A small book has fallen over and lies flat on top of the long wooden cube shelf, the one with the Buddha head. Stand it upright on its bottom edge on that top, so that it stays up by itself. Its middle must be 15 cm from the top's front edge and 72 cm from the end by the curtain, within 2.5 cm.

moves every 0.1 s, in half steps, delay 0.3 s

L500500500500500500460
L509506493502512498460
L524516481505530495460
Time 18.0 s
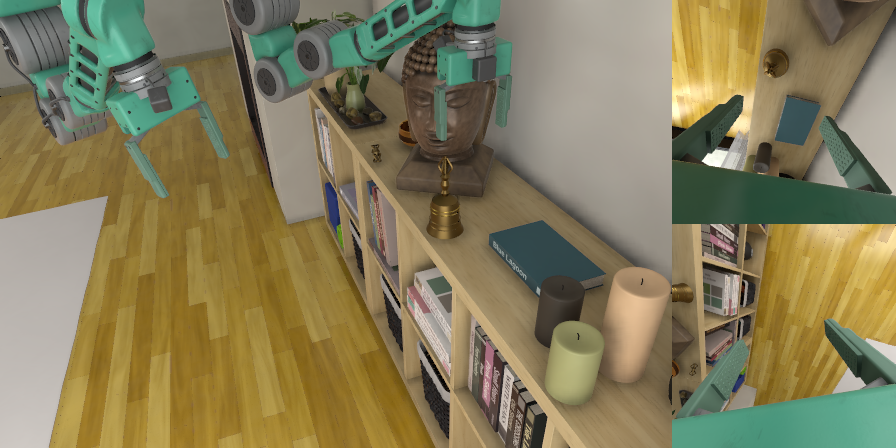C533 R436585427520598499429514431104e370569491 L550596465500600500597500526104e487568525

L537530471509550493500
L544540464511566491460
L546550464513574488460
L548554464512576486460
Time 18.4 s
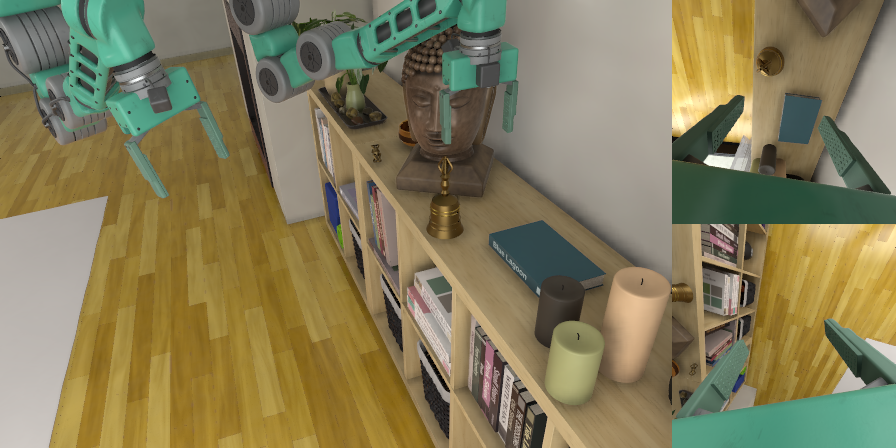C533 R436585427520598499429514431104e370569491 L554598462502600503599498511098e489569523

L544558464512576486460e507518479
L544560464512578486460e504516483
L542562466513576488460
L542564466513576488460
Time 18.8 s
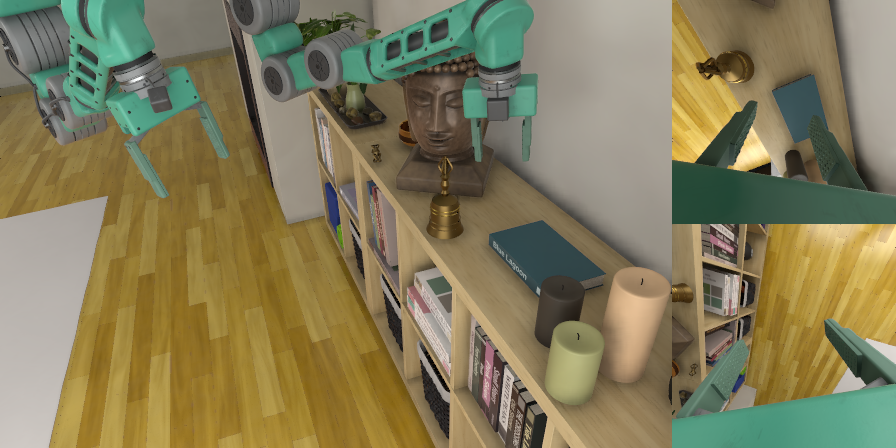C533 R436585427520598499429514431104e370569491 L563609455513599508590492458063e493572516

L540564465510578487460
L538566465510578487500
L534568467513574488500
L534564467511566489500
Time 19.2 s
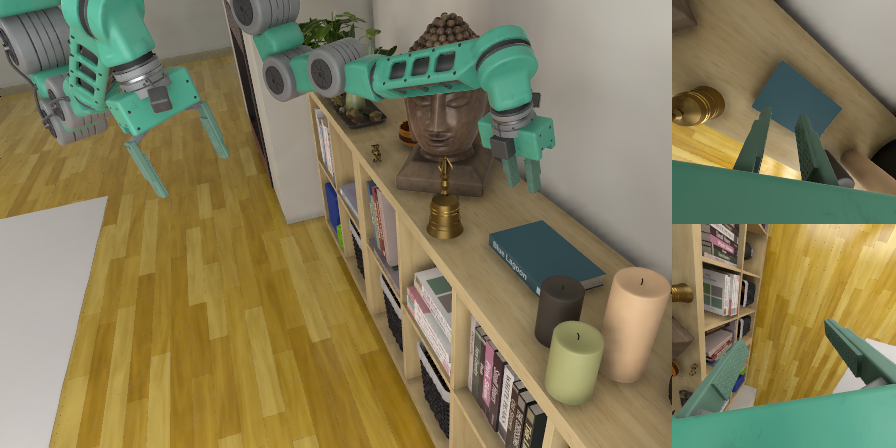C533 R437585427520598499429514431104e370569491 L572622447525597507553492416027e494575513

L531556472507556491500
L523544479505542493500
L515528488503526496500
L505514493
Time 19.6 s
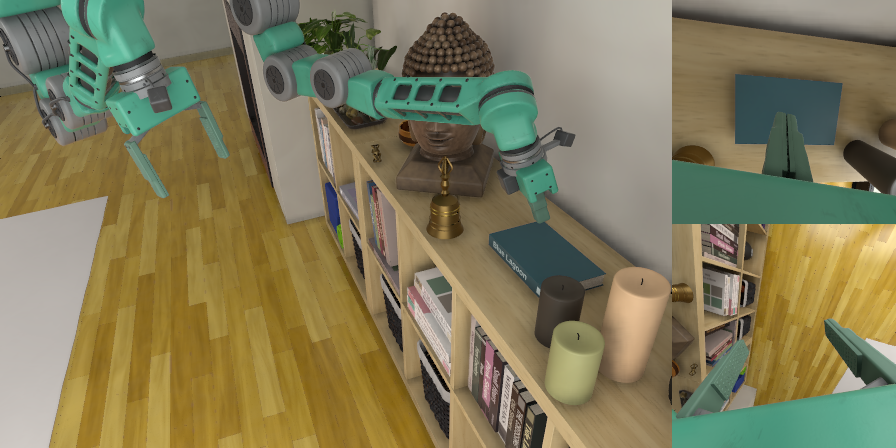C533 R436585427520598499429514431104e370569491 L580636440534594499504498400000e495580511

L502502498
hold
hold
L504512498
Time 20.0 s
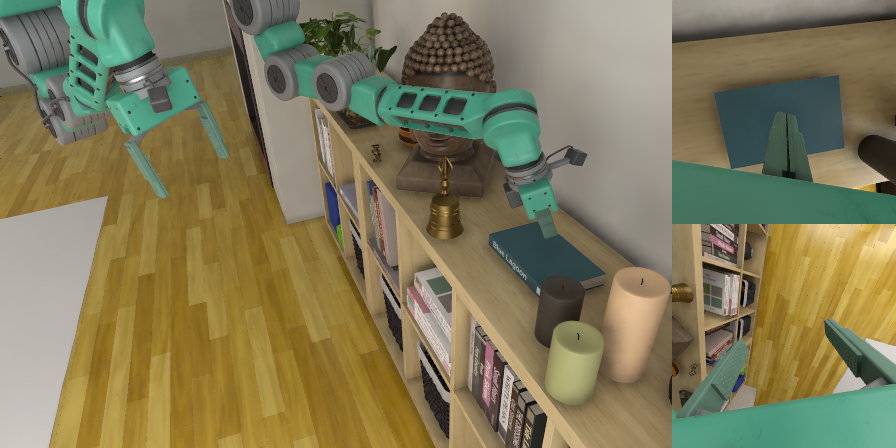C533 R436585427520598499429514431104e370569491 L582641438536593496488500401000e496582511

L507532493500500498500
L507544491
L503544496
L502536498
L500530500
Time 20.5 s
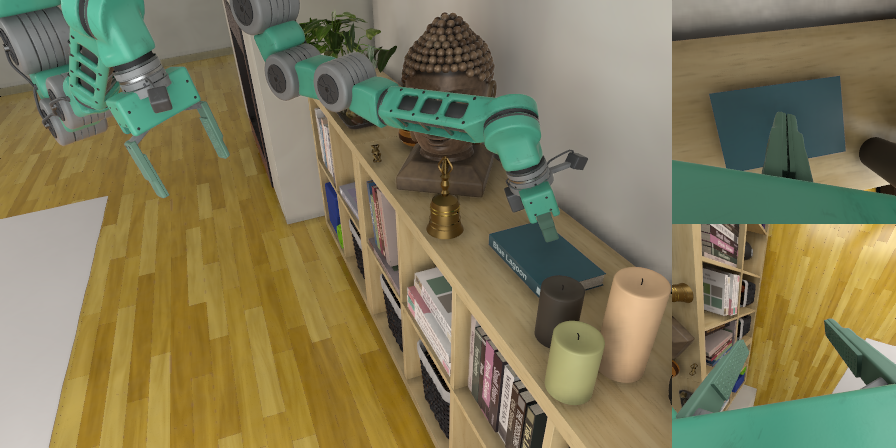C533 R437585427520598499429514431104e370569491 L583644437536593496488500401000e496582510

L486532502
L470532504
L448532503
L432532501503498506500
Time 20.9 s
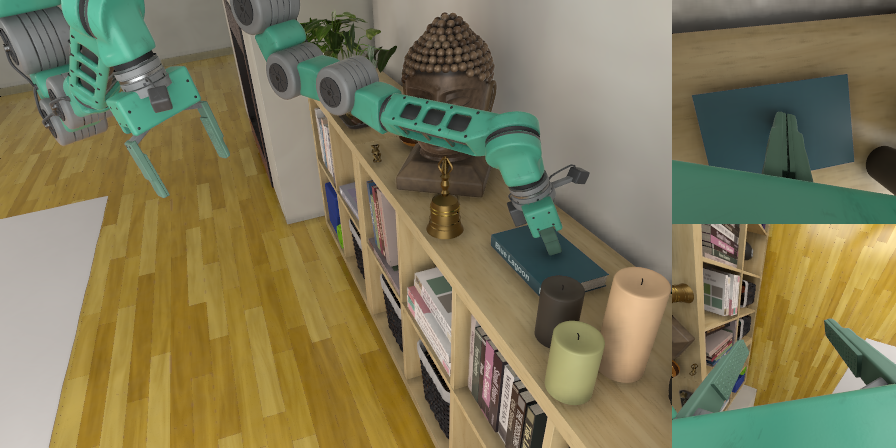C533 R437584427521598499429514431104e370569491 L585649436538592495488499401000e497583509

L419532498
L415532497
L415532497503500506500
L413532497
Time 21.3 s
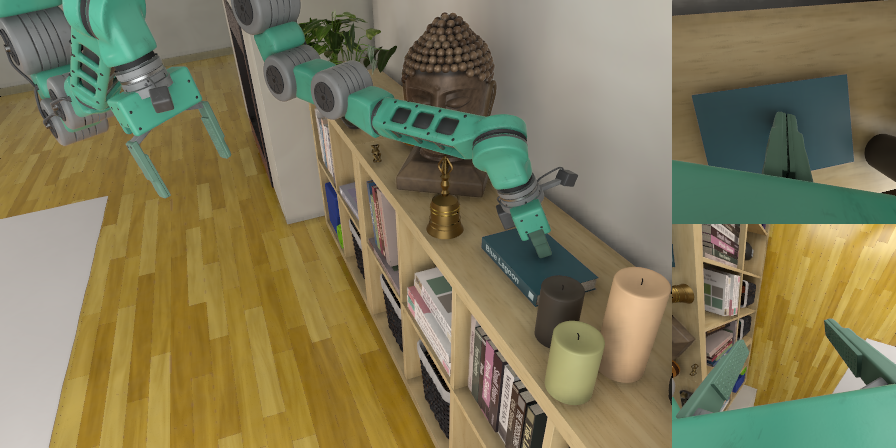C533 R437585427521598499429514431104e370569491 L578649434538592495488499401000e493586511

L415532497503498506500
L417532499505498505500
L427532499
L440532502503498506500e481506507
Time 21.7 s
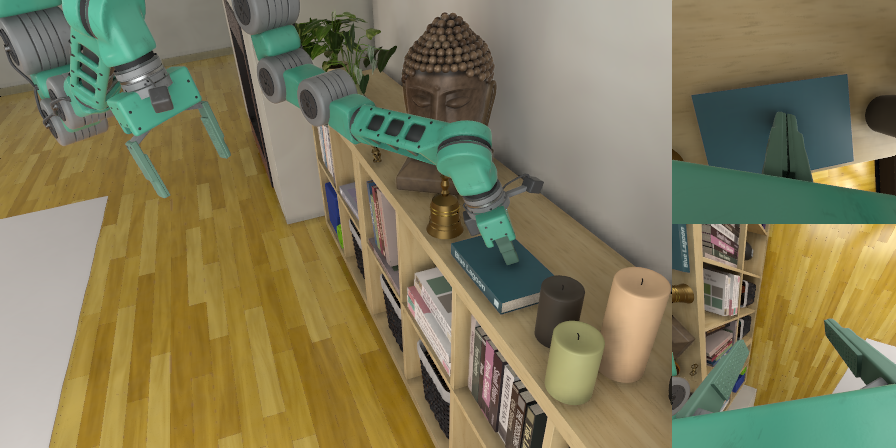C533 R437585427521598499429514431104e370569491 L562649432537593494489499401000e485590513

L458532505
hold
hold
L487532512
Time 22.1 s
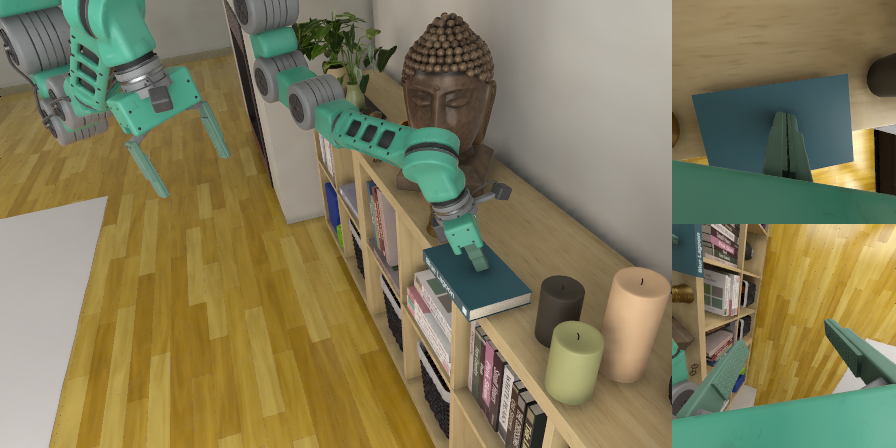C533 R437584427520598499429514431104e370569491 L550649429536593495490499401000e479592515

L487532512504500503540
L485516510502500502540
L479492509500498500540
L478474505491492495540
L486462498480484488540
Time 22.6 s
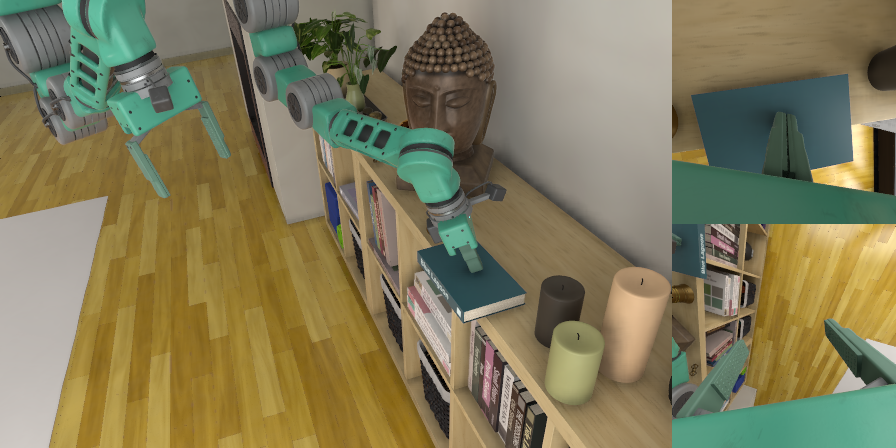C533 R437584427521598499429514431104e370569491 L548649429536593495490499401000e478592515

L487462494476480483540
L483468494474480483540
L479476495474480483535
L477480495474480483500
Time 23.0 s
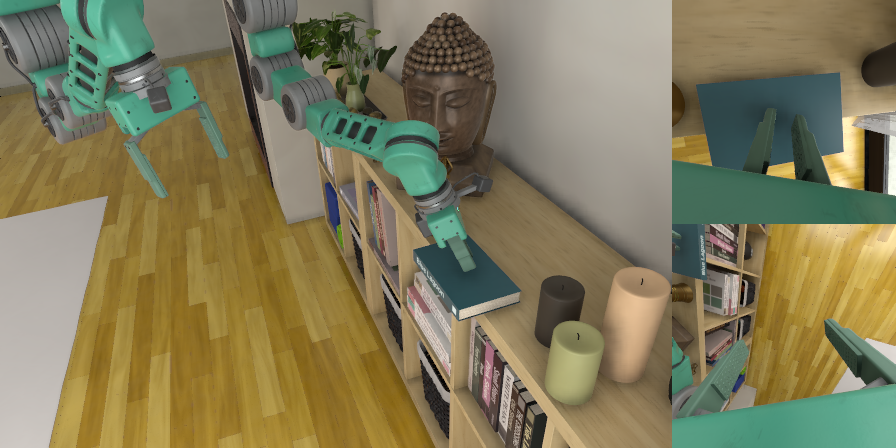C533 R436585427520598499429514431104e370569491 L544644430540591491496492400026e475594518

L475480493474480483500
L473482493473480481500
L473488495473480481500
L471490498473480481500
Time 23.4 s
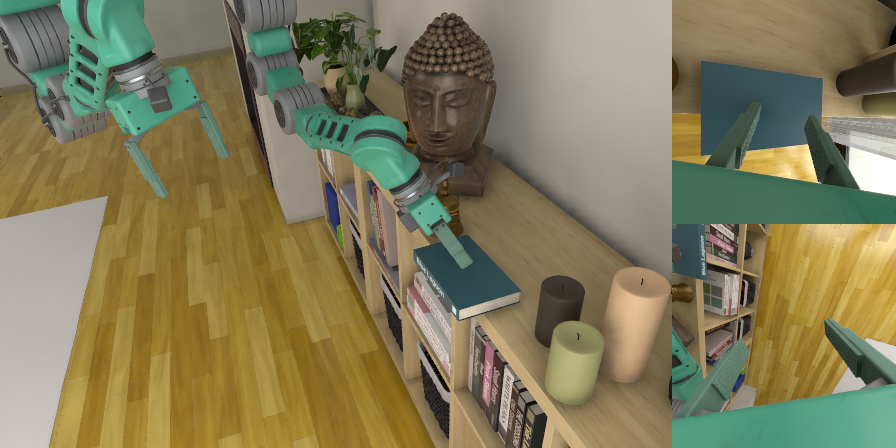C533 R436585427520598499429514431104e370568491 L540639428553583481508473404062e469599526

L471494498474480483500
L471496498474480483500
L471498498474480483500
L471500498473480481500
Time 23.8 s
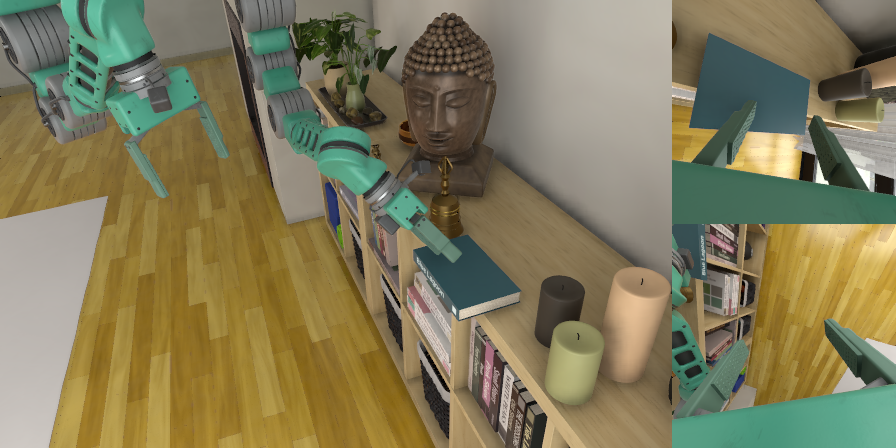C533 R436585427520598499429514431104e370568491 L534635427567570475517453414070e463604532

L472506502475480481500
L474506501476480483500
L476508501474480483500
L478510503474480483500
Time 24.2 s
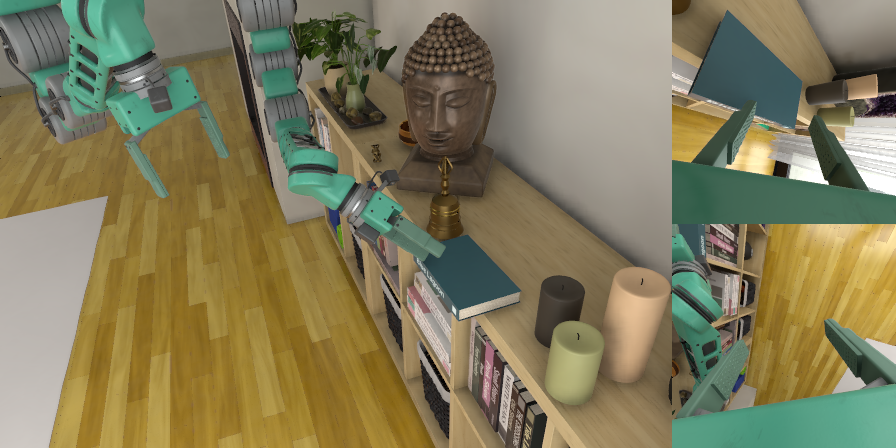C533 R436585427520598499429514431104e370569491 L527635427580553473522432430070e459609537

L480512505474480483500
L483514506474480483500
L487516506473480481500
L491518505473480481500
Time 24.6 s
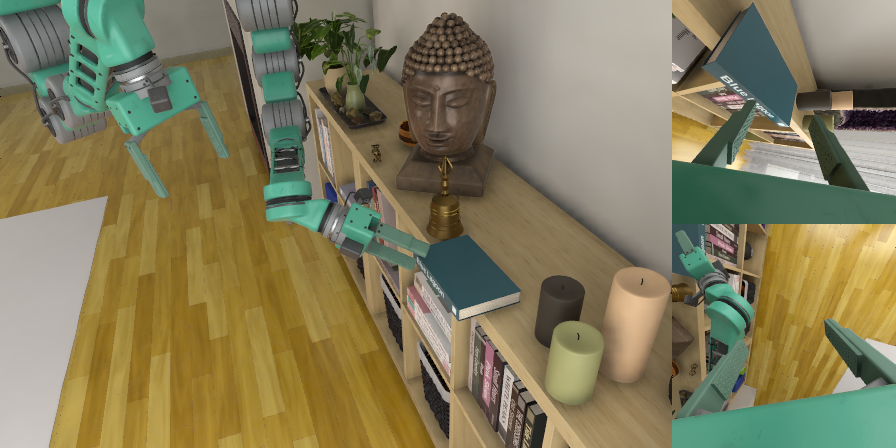C533 R436585427520598499429514431104e370569491 L523636427589540476522419445070e458611537

L495520507474478483500
L499522508474480483500
L503524510474480483500
L508528513474480483500
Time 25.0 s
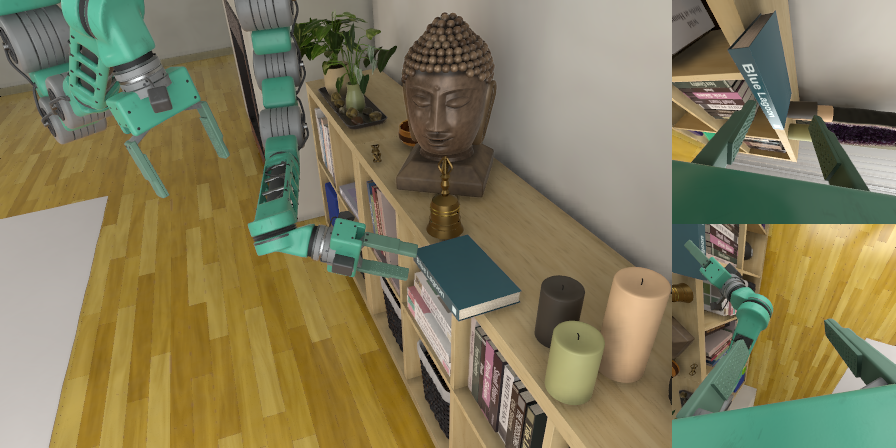C533 R436585427520598499429514431104e370569491 L519640429597522485516407468070e456613531

L514526512474480483500
L520528512476480483500
L517520508482486486500
L509510505491494493500
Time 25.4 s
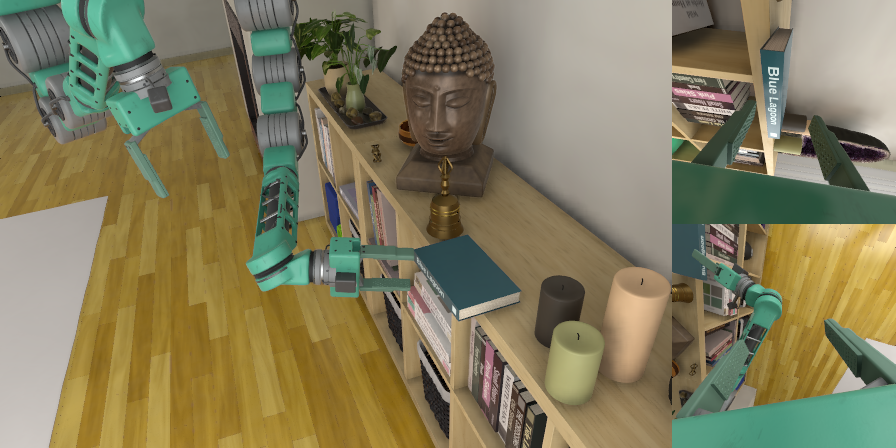C533 R436585427520598499429514431104e370569491 L520645431599509496508401486070e456614525

L502502504498498500500
hold
L500500500500500500475
L512500502500500500500
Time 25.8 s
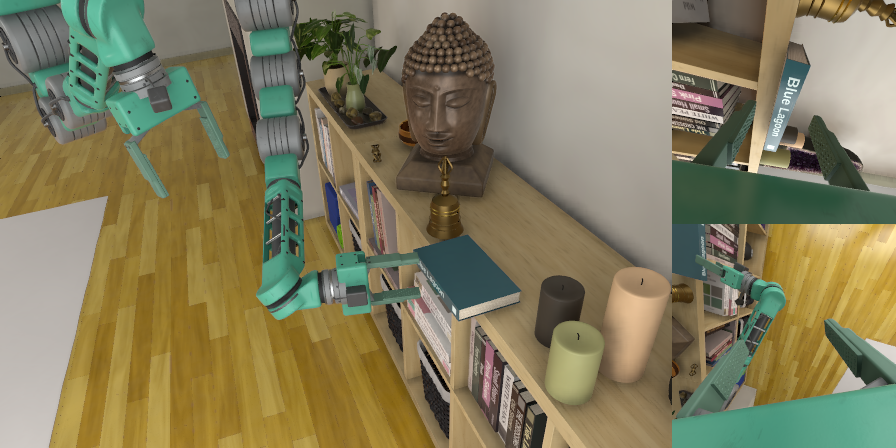C533 R437584427520598499429514431104e370569491 L523649432600499505499400500070e457612517

L529500508
L544502512
L550502512500500500460
L547500506500502500460
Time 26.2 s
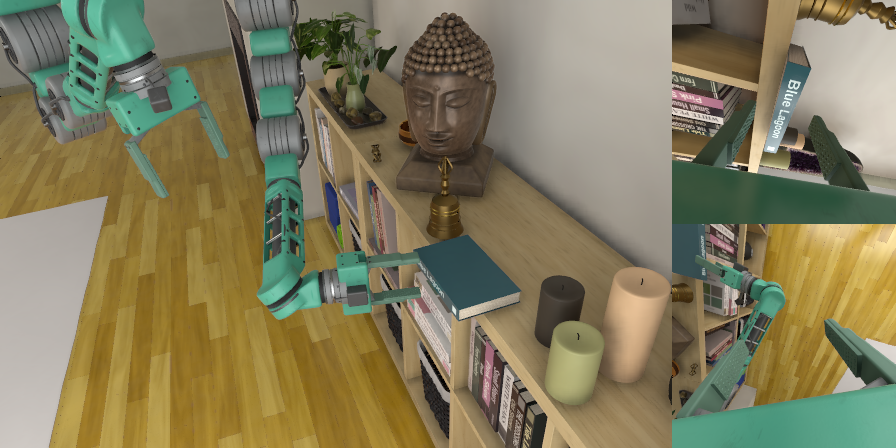C533 R436585427520598499429514431104e370569491 L524649433600500505500400500070e457612517

L539500503500502500460
L522502501500500500460
L508500501
hold
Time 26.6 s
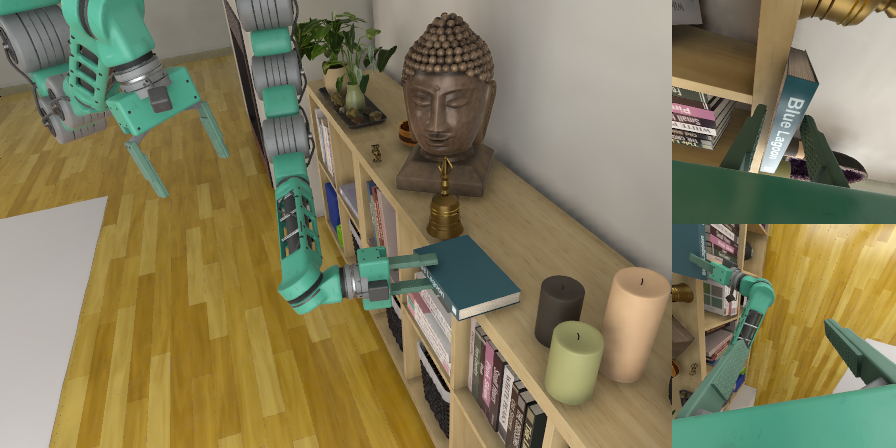C533 R437585427520598499429514431104e370569491 L535649435600500505500400500036e461613519

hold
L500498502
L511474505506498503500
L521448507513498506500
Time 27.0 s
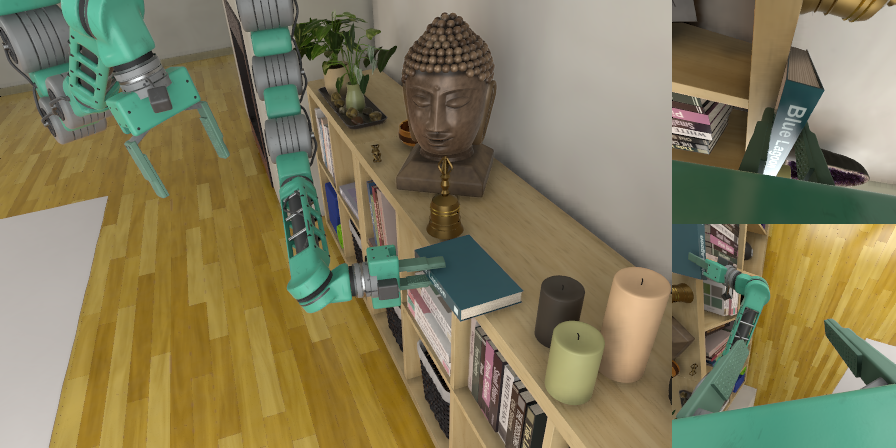C533 R437585427520598499429514431104e370569491 L537649435600500505500400500026e461613519

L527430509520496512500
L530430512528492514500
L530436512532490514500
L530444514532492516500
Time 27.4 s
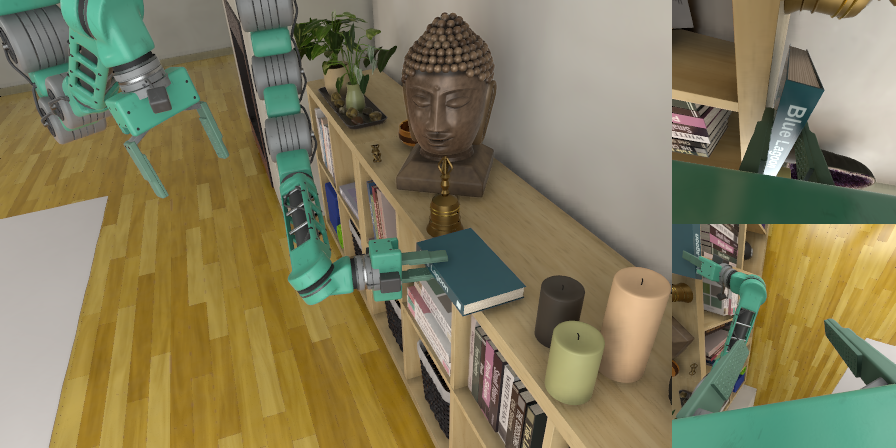C533 R436585427520598499429514431104e370569491 L539644436600503506503400495027e461613521

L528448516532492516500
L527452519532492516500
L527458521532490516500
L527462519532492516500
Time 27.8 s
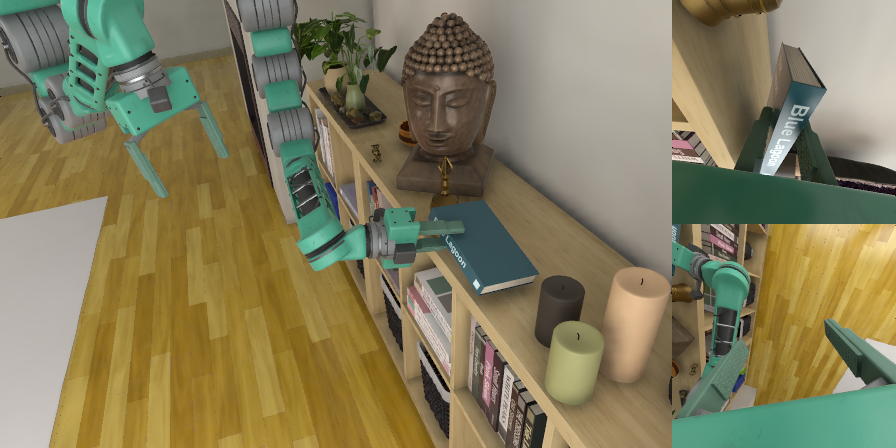C533 R436585427520598499429514431104e370569491 L545631439598514514517405474031e463611522

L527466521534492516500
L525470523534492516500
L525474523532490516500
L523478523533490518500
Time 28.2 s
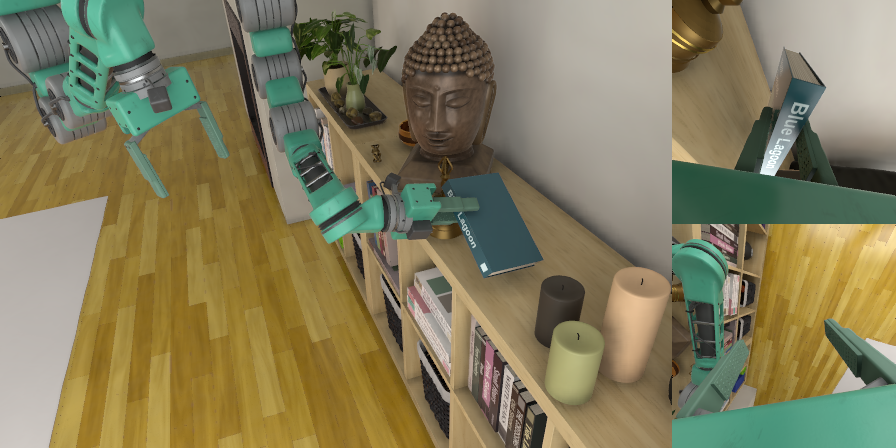C533 R436585427520598499429514431104e370569491 L551623444595522524531417453030e466606520

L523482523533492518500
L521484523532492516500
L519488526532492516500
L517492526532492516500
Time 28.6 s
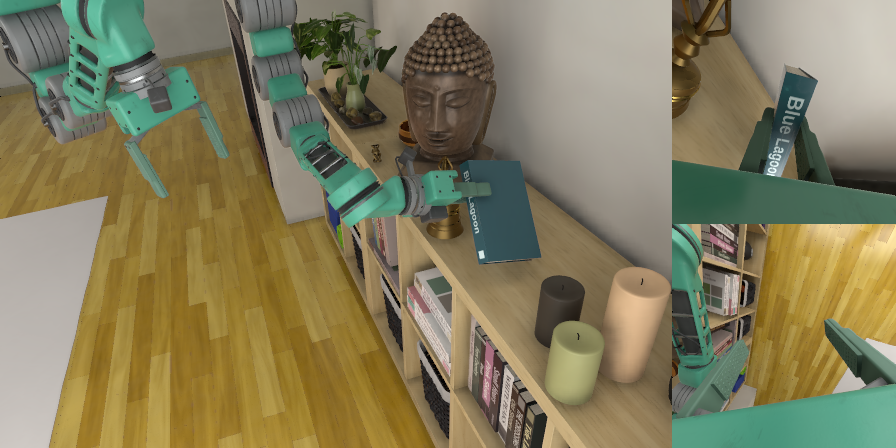C533 R436585427520598499429514431104e370569491 L556618449589527536545436437026e469602515

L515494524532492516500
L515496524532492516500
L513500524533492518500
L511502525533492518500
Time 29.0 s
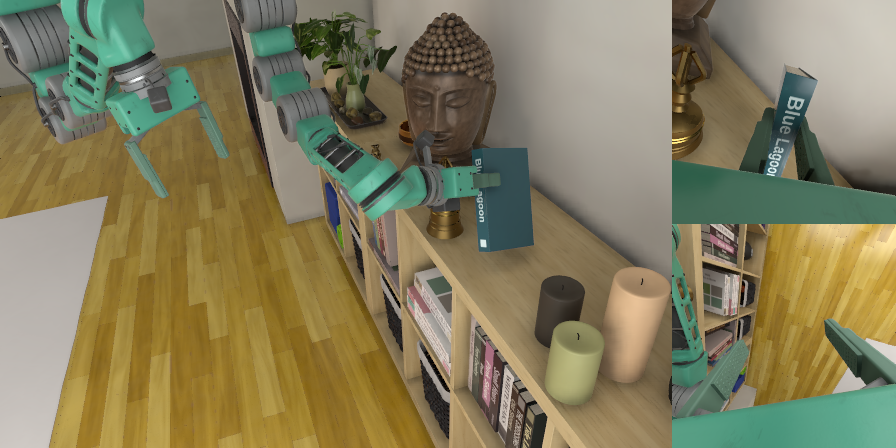C533 R436585427520598499429514431104e370569491 L560615454583528548556460427025e473597512

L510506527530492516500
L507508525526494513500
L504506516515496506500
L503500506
